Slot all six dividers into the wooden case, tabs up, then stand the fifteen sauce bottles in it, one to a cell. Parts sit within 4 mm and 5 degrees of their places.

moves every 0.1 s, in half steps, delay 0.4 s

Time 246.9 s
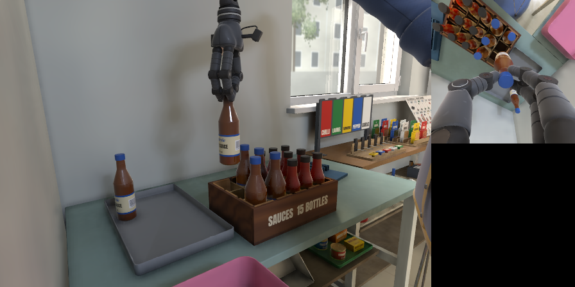C512 R512507425497600499455498411013t500483675i515518676m485519677e601397492

R504512496e494512508
R502504498e498508506
R502498498e500506506
Re502502504
hold
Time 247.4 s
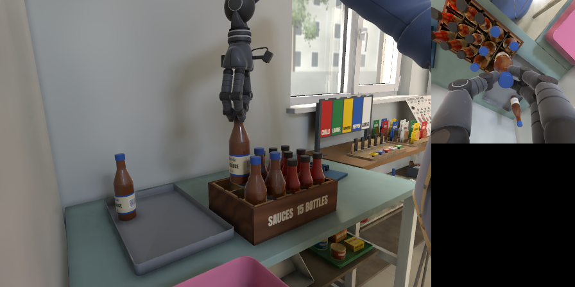C512 R515520423498600498455497411013t500483675i515518677m485519677e597402495

Rt500522490i500482493m500481492
R500494496
hold
hold
R500494496
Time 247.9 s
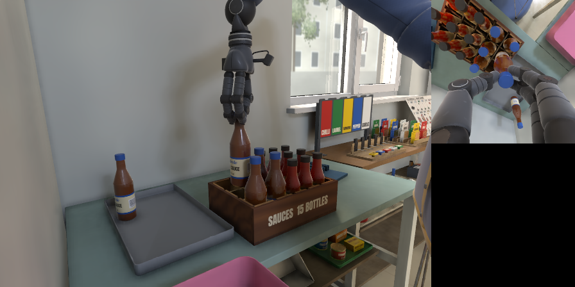C512 R516521424498600498455497411013t500483675i515518677m485519677e597402496

hold
hold
hold
R500498496
R500502498
R500508498
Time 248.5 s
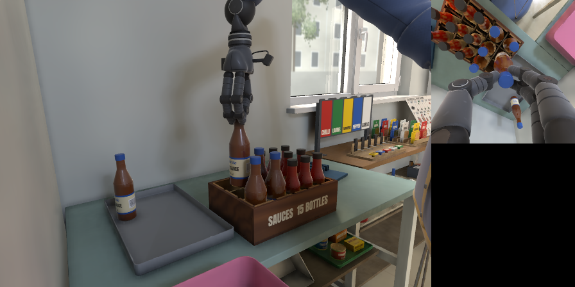C512 R515521423498600498455497411013t500483675i515518677m485519677e596402495

R500514498
R500522498500500498500
R500528498e484516507
R500536498e482520509
R502542498e480524511
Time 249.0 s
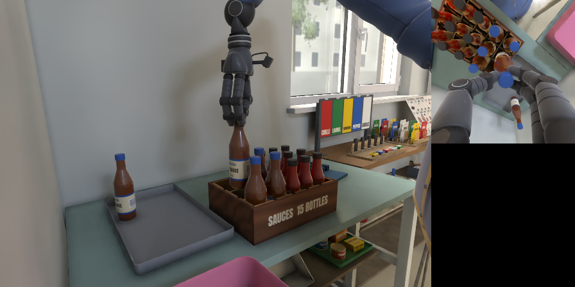C512 R515523423498600498455497411013t500483675i515518677m485519677e595404496

R502546498e478528513
R502546498e478530511
R500544496e478530511
R500540496e480528511
R502532496e484522509
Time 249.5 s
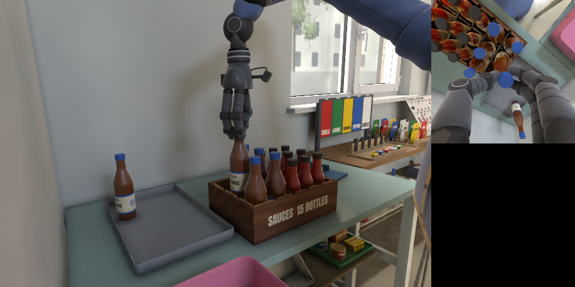C512 R515534424499600498455498411013t500483675i515518677m485519677e589409497

R502524498e488520508
R502516498e492516506
R500512498e496512506
R500506498
R500502496
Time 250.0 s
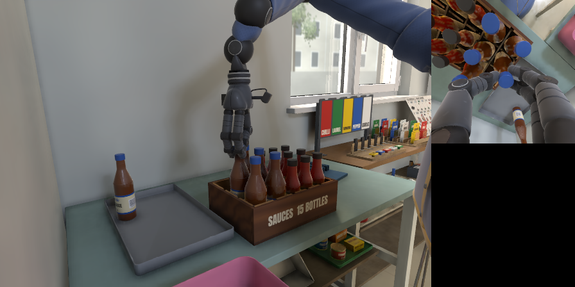C512 R515546424499600498455498411013t500483675i515518677m485519677e584415499

R502498496
R502500496t500516493i500486494m500485494
Rt500506498i500495498m500495498
R500500498t500499500i500501500m500501500
Rt500498500i500502500m500502500
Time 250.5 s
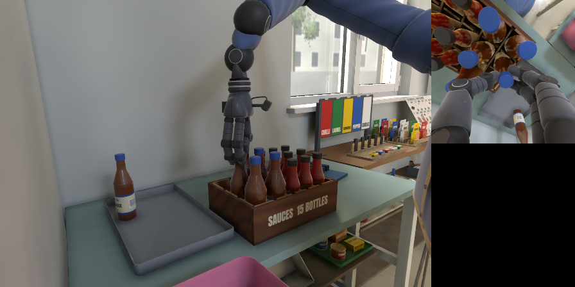C512 R515549424499600498455498411013t500483675i515518677m485519677e582416499

Rt500497500i500503500m500503500
Rt500496500i500504500m500504500
Rt500493501i500507501m500507501
Rt500492501i500505501m500505501
R500498496t500493501
Rt500495501
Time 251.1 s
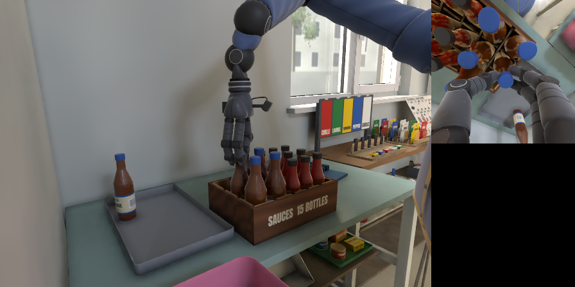C512 R515550424499600498455498411021t500478675i515522677m485522677e582417499

Rt500499500
Rt500501500
Rt500502500
hold
hold
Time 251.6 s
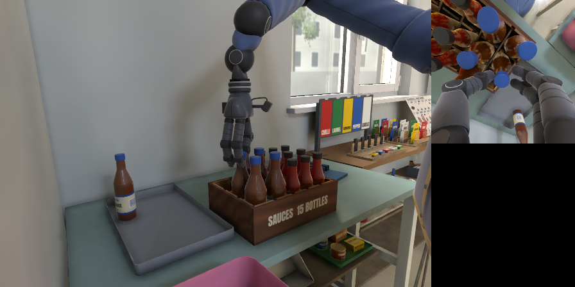C512 R515550424499600498455498411033t500471677i515526678m485526678e582417499

R500484498t500498500i500503500m500503500
R500468498t500498500
R500442498
R496426498e534462489
R478426499
R456444502
R426470507
R404488514e451502468
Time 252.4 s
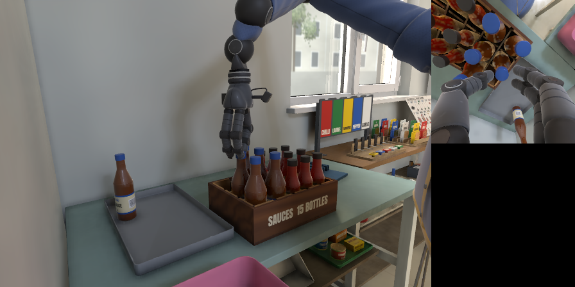C512 R514537424498600498455497411037t500469677i515529678m485529678e587411498

R394498514502500500500e441506462
R394498514e438510460
R394498514e436514458
R392496514502500502500e436516456
R392500514e434518452
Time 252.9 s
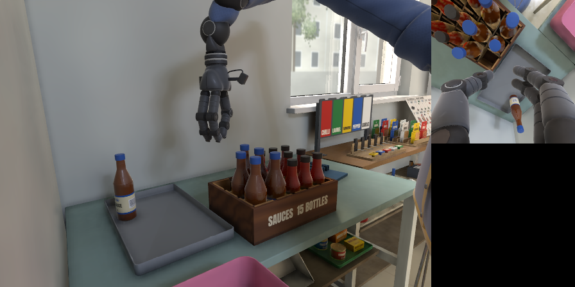C512 R495532427499600498455498411037t500469677i515529678m485529678e580409490

R392500514502500502500
R392498514
R392498514502500502500
R392498514e429526433
R394500514504500502500
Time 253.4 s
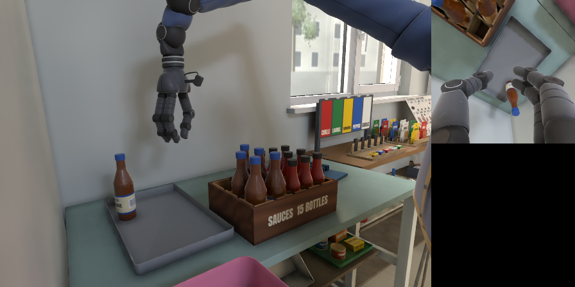C512 R466532431500600498455499411037t500469677i515529678m485529678e563412478

R398500512
R404504512
R430518509
R456530506
R480528503
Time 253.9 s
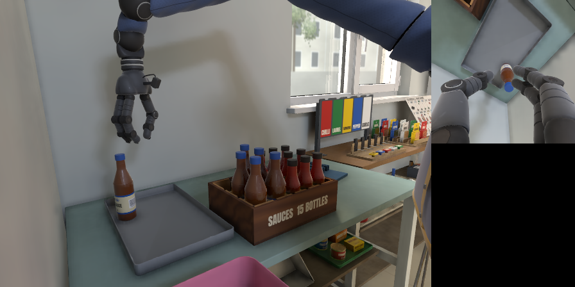C512 R438532435501600499455500411037t500469677i515529678m485529678e545419460

R494520498
R500510496
R502506496
hold
hold
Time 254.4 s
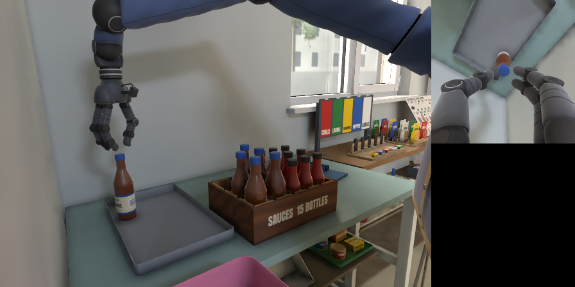C512 R427538437500600500455500411037t500469677i515529678m485529678e537427454

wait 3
R502498498
hold
hold
R502496498
hold
hold
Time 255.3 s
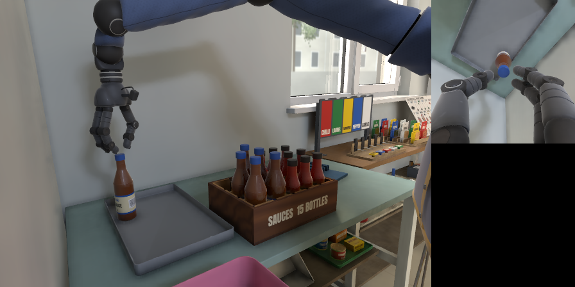C512 R427539437500600500455500411037t500469677i515529678m485529678e537427455

R502510498e490510492
R502524500
R502538500
R500544500t500505500i500497500m500496500
R500536498t500512500i500489500m500489500
R502520498t500512500i500489500m500489500
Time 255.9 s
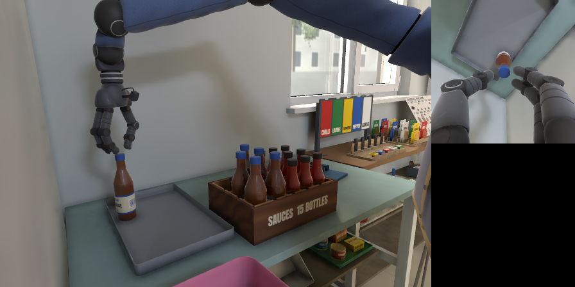C512 R427542437500600500455500411037t500469677i515529678m485529678e537428455

R502508496t500507500i500489500m500489500
R502502498t500501500i500499500m500499500
R502500498t500510496i500494497m500493497
Rt500520491i500488495m500487494
Rt500526487i500482492m500481492
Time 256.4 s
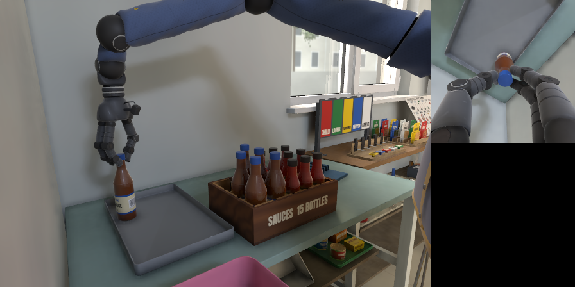C512 R427550437500600500455500411018t500479677i515520678m485520678e535433457

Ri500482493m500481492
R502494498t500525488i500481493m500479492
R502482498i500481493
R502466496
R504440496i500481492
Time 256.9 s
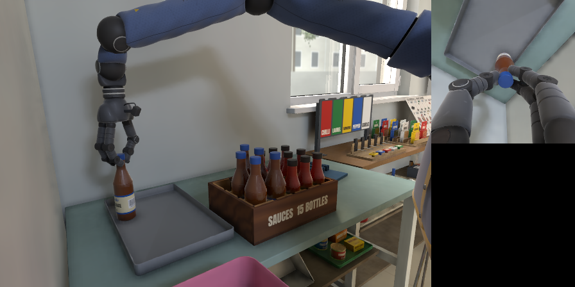C512 R427550437500600500455500411013t500483675i515518677m485519677e535433457

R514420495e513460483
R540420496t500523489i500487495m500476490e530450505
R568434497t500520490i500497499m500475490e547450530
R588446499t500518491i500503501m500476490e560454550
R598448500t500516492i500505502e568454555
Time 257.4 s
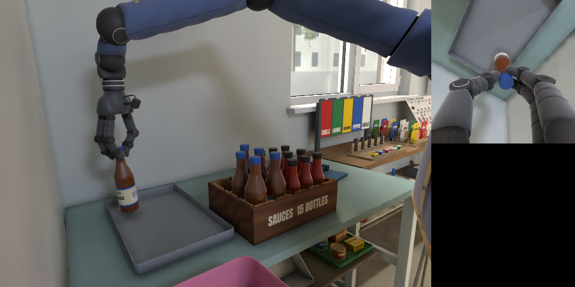C512 R428541437499600500455500411009t500485675i515509674m485523679e538427456

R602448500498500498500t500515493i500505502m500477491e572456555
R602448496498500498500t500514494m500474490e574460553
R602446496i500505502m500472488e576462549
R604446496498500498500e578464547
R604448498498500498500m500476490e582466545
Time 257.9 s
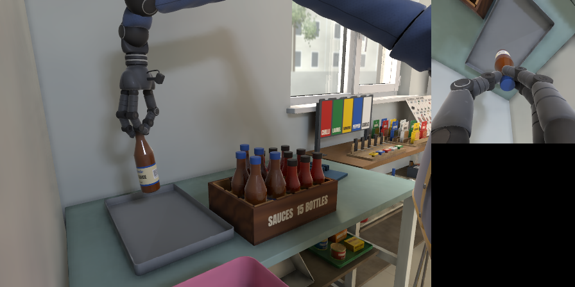C512 R450526438499600500455499411007t500487674i515507673m485526680e556413470

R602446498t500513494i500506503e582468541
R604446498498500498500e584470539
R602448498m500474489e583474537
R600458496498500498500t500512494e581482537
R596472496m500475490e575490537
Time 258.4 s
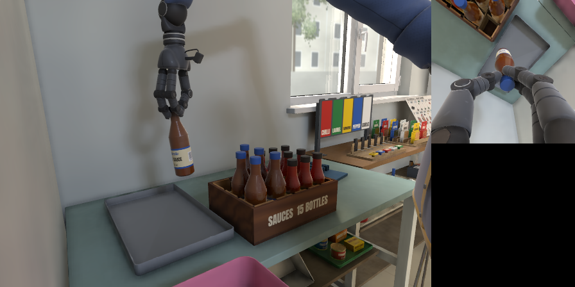C512 R477514438498600499455498411008t500487675i515508674m485526680e579402483

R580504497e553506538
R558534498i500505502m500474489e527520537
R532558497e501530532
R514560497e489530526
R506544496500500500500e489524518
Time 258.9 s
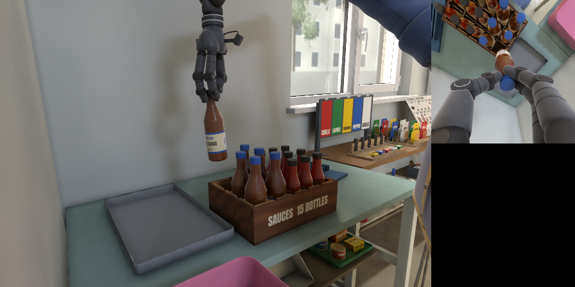C512 R504508438497600499455497411008t500486675i515509675m485526679e600398493

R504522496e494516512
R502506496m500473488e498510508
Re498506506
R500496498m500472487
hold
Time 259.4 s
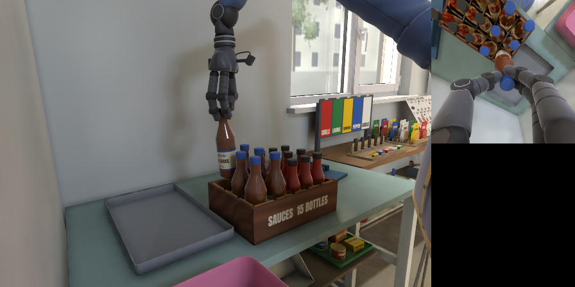C512 R507520438498600498455498411009t500486675i515510676m485525679e598404498

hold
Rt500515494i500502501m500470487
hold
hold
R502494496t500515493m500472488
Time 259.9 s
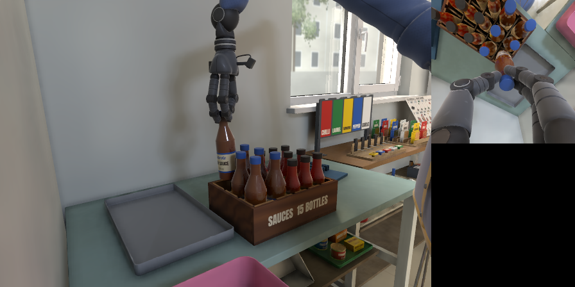C512 R507521438498600498455497411009t500485675i515510676m485525679e598404498

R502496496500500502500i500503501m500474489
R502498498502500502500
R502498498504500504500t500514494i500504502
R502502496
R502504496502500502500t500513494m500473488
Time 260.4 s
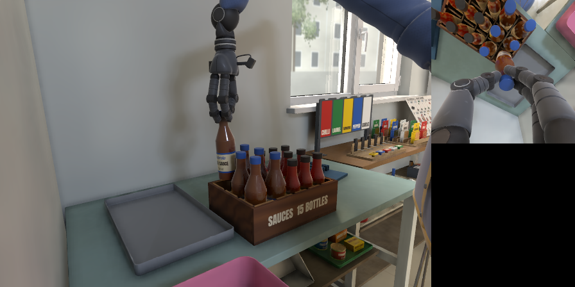C512 R507521438497600498455497411009t500485675i515510676m485525679e598404498

R502508498
R502512498i500503501m500475489e496506502
R502522498
R500532496
R500542498t500512495i500504501m500474489
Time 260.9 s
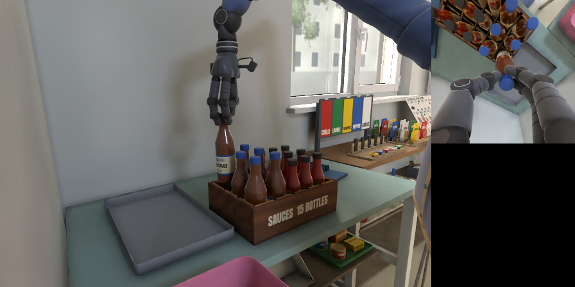C512 R507524438496600500455499411010t500485675i515511677m485524679e597405498

R500550498m500473488
R502554496e476530513
R502550496i500502500m500472487e480526511
R502544496e482526511
R500536498500500502500t500513494m500471487
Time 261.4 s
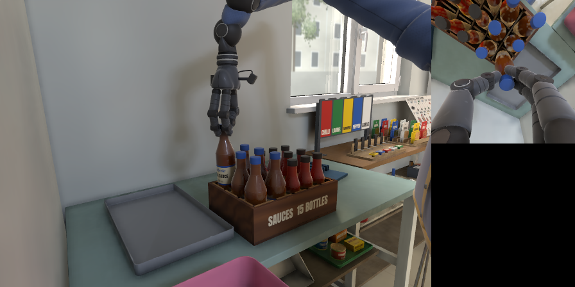C512 R507534439496600501455499411010t500485675i515512677m485525679e593410500

R500524498
R502514496t500515494i500501501m500470486
R500506496
R500502496
R500500496
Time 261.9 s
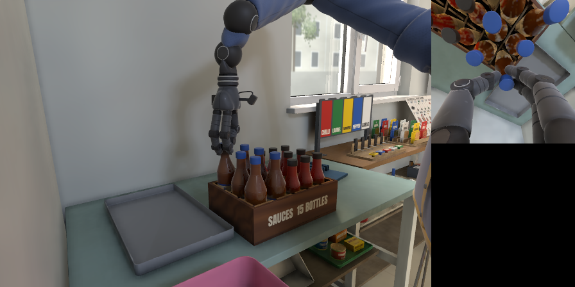C512 R507547439496600501455499411011t500485675i515512676m485524679e587416502

R500500496t500511495i500501500m500477490
Rt500504498i500501500m500492497
Rt500499500m500501500
Rt500498500i500503500m500502500
Rt500497500i500504500m500503500
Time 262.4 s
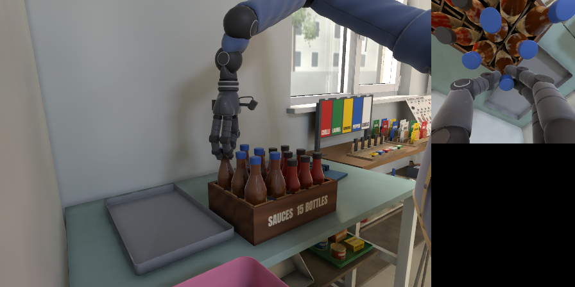C512 R507549438496600501455499411011t500485675i515512677m485524679e586417502

R502496498t500496500i500505501m500503500
Rt500489500i500513501m500507499
Rt500488500i500514501m500504499
Rt500491501i500512501m500500499
Ri500504501m500495500
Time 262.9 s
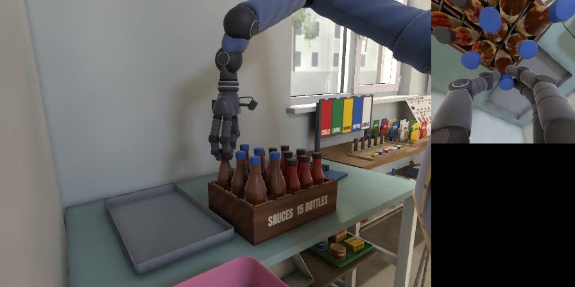C512 R507549438495600501455498411018t500481676i515515676m485528679e587417503

Rt500500501
Rt500502500m500497500
Ri500499500
hold
hold
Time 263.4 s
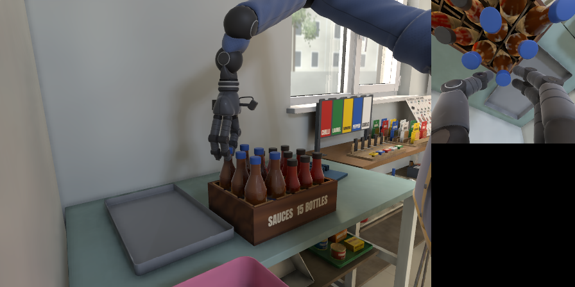C512 R507549438495600501455498411036t500470677i515528678m485528678e587417503

R500484498
R500466496t500496500i500504500m500504500
R502438492t500487500i500512500m500513500e526468489
R507416486t500486500i500514500m500514500e533454483
R517404465500500498500e531450477
R524410445e523454471
R531422429500498496500
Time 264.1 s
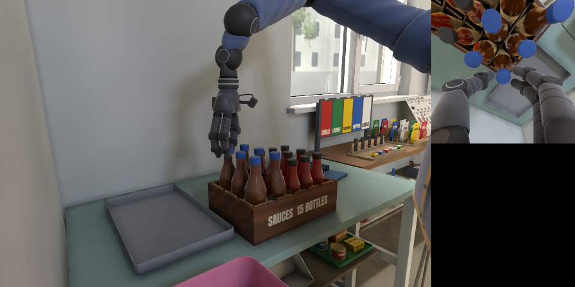C512 R507544438495600500455498411037t500470677i515529678m485529678e590414502

R537432417500498494500
R537442419500500494500
R531452427e501472470
R526478443498500496500e497484482
R519502461
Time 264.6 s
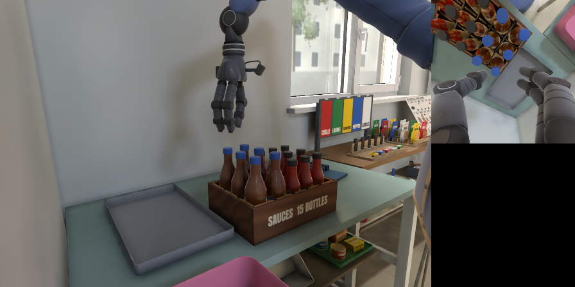C512 R513522426497600500456499410062t500457677i515542678m485541678e595401493

R509516480
R502518490
R500514496
hold
hold
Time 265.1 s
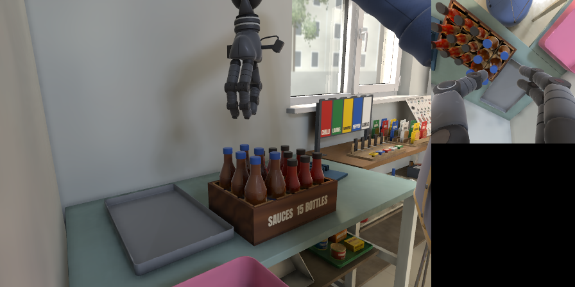C512 R520516412499600500456500410062t500457677i515542678m485542678e594397488

R502498496
hold
hold
R500490502t500504500i500496500m500496500
R496484510t500512500i500488500m500488500
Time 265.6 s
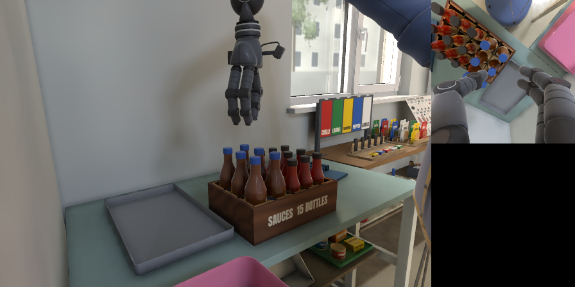C512 R520519411500600500456500410062t500457677i515542678m485542678e593398488

R487494529500498500500t500512500i500488500m500488500
R478512549500494500500t500507499i500494499m500495499
R467528569500492500500t500502500i500497500m500498500e503522526
R463540581502492500500t500507499i500494499m500495499e501526528
R463548581502494500500t500515496i500488497m500488497e495532530
R467552575502494500500t500502500i500498500m500498500e491538530
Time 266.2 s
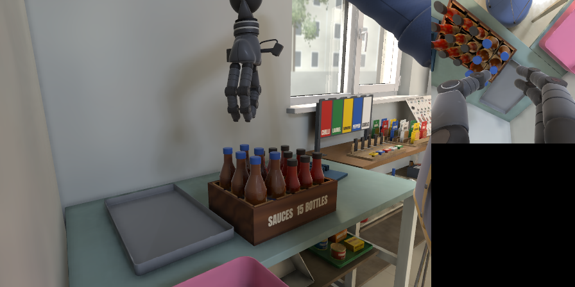C512 R517518417500600499458499409041t500468676i515531678m485531678e594399491

R478554553t500496501i500503501e487536525
R489552528502496502500e483532519
R494538508i500503501e484524513
R498522500e490516508
R500512498
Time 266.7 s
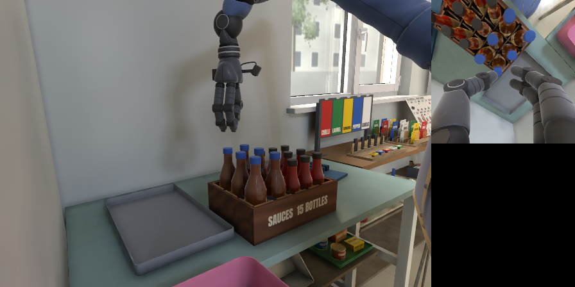C512 R509530436501600499463500407026t500476675i515524677m485525677e593407498

R502504498
hold
hold
R500498496
hold
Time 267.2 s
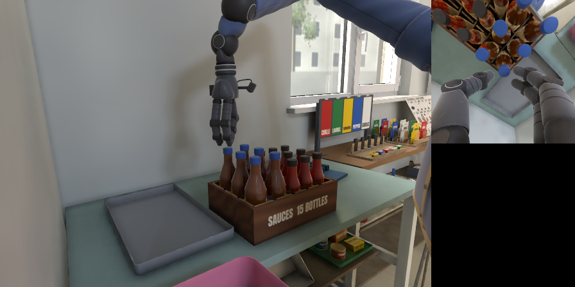C512 R508538439500600500464500407036t500470676i515529678m485528678e590411500

hold
hold
R502510498
R502524498
R500538498
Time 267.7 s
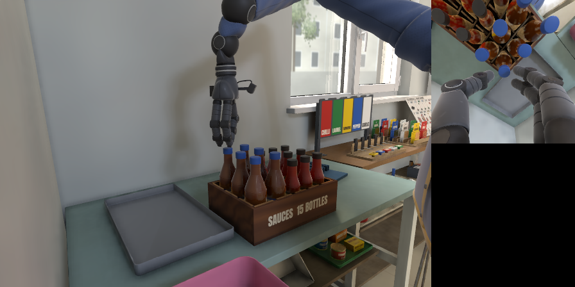C512 R508538439500600500464500407036t500470676i515529678m485528678e590411500

R500544498t500504500i500495500m500497500e480524507
R500536496t500511500i500488500m500489500
R500520496t500511500i500488500
R502508496t500510500i500493500m500489500
R502504498t500505498i500496498m500497499
Rt500513494i500490495m500492496
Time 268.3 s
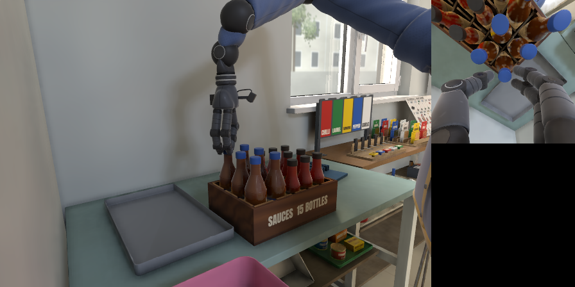C512 R508547439500600500464500407033t500472676i515527678m485527678e586415501

Rt500521489i500483492m500486493
Rt500519491i500485494m500487495
R502498496t500520491i500484494m500486495
hold
Rm500485495
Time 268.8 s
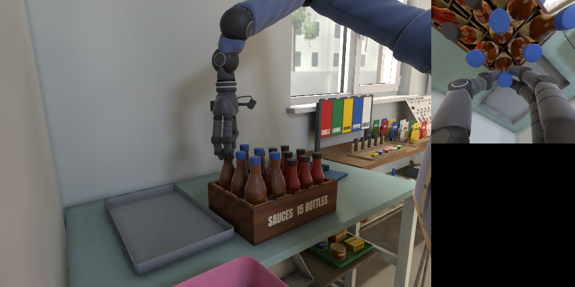C512 R508549439500600500464500407014t500481675i515518677m485518677e585416501

R500490498
R500480498
R500456496t500521491i500483494m500484494
R502428496t500523489i500481493m500482493
R500404494t500524489i500480492e536456487
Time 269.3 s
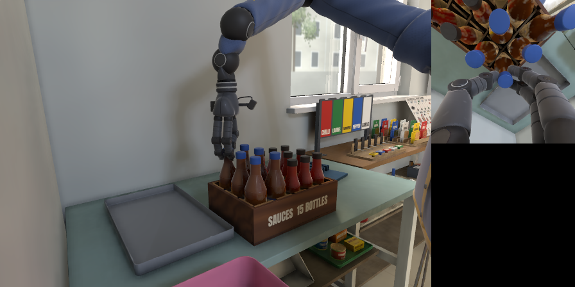C512 R508549439500600500464500407014t500482675i515518677m485518677e586416501

R498398492500500500500m500481493e537454483
R496410492498500502500e534464487
R496432492e526476493
R498454496e516484495
R498472496500500500500e508492498
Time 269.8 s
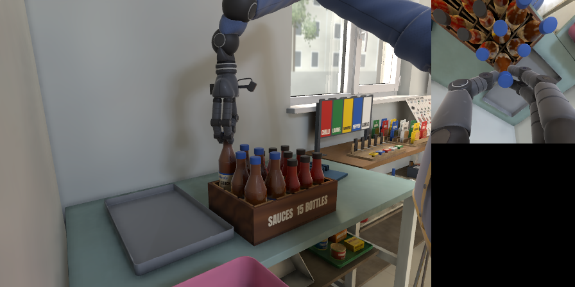C512 R508532438499600500464499407013t500482675i515518677m485518677e593408499

R498482496e506496500
R500488496e504498500
Re504500502
R502492496
hold
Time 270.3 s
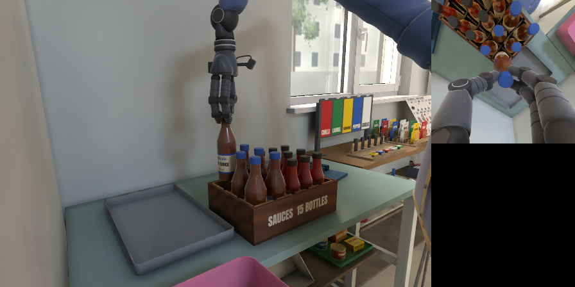C512 R507521438498600498464498407013t500482675i515518677m485518677e597403497

hold
R500494498
hold
hold
R500494496
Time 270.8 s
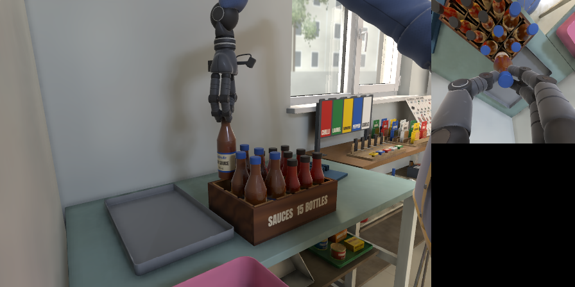C512 R507521438498600498464498407013t500482675i515518677m485518677e598403497

hold
R500494496500500502500
hold
hold
R500498498
R500502498
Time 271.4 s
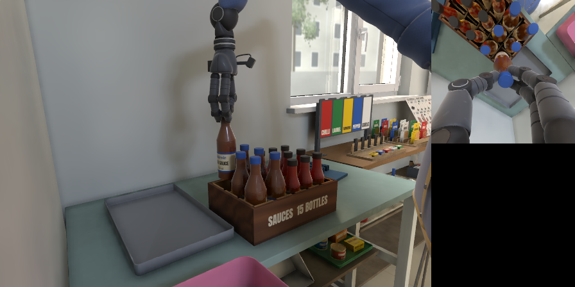C512 R506521438498600498464498407013t500482675i515518677m485518677e598403497

R498508498m500480492
R498514498498500498500
R500522498
R500528498e486518511
R500536498e484520511
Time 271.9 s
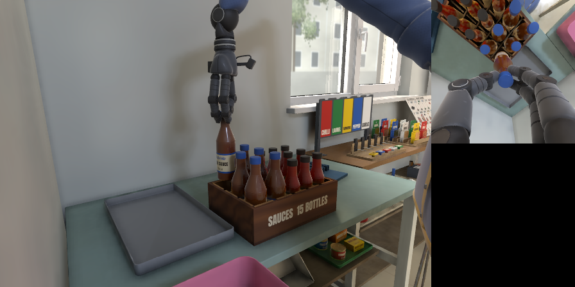C512 R506522438498600498464498407013t500482675i515518677m485518677e597404498

R500542496e482524513
R502548496e480528513
R502548498e480530513
R502544498e482530513
R502538496e484526513
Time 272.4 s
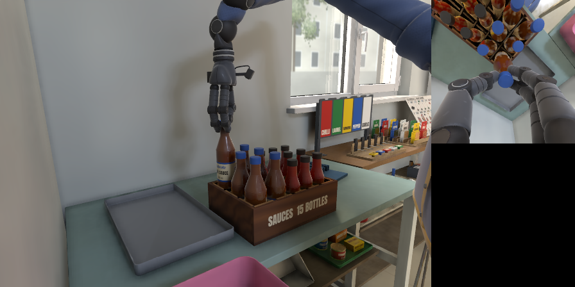C512 R506531438499600497464497407013t500482675i515518677m485518677e593409500

R500530496e486522511
R502524496e488518508
R500516498e492516506
R500510498e496512506
R502506498e498510506
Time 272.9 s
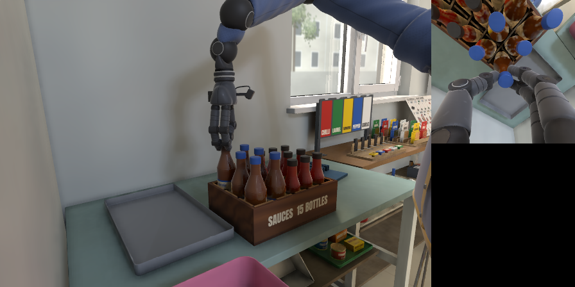C512 R506544438499600497464497407013t500482675i515518677m485518677e587415502

R502502498e498508504
Re500506504
R500500496t500518492i500485494m500485493
Rt500506498i500495498m500495498
Rt500499500i500501500m500501500
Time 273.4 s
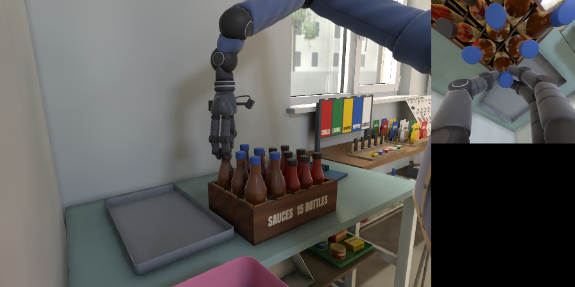C512 R506549438499600497464497407013t500482675i515518677m485518678e586418503

Rt500498500i500502500m500502500
Rt500497500i500503500m500503500
Rt500496500i500504500m500504500
Rt500493500i500508500m500507500
Rt500492500
Rt500492501
Ri500501501
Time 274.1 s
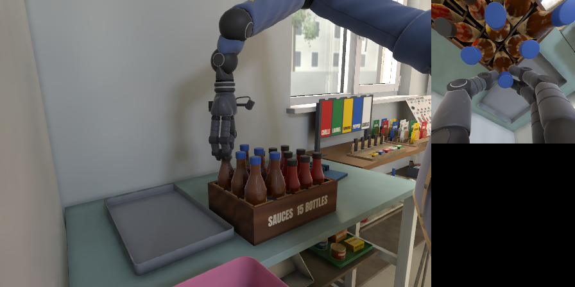C512 R506549438499600497464497407021t500478676i515521678m485521678e586418503

Rt500500501
Rt500502500
R502498498t500503500
hold
hold
